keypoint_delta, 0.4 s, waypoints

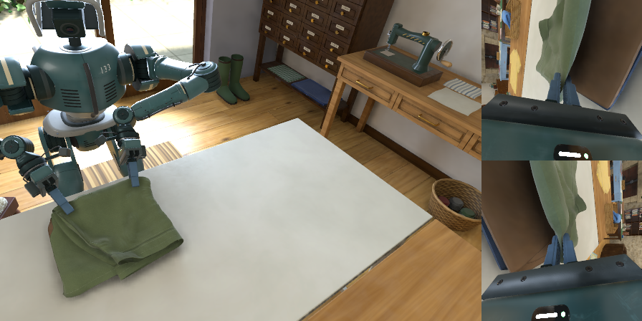R -377 735 613, 68 57 -47, 36 -81 -46, 8. L -230 735 732, 28 57 -77, -36 80 47, 8. Base. Camera 1639, 8 64 77, 99 -12 0

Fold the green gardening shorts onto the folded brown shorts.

R484522520505491494501498499 L484522519506491495502497500 B500500500
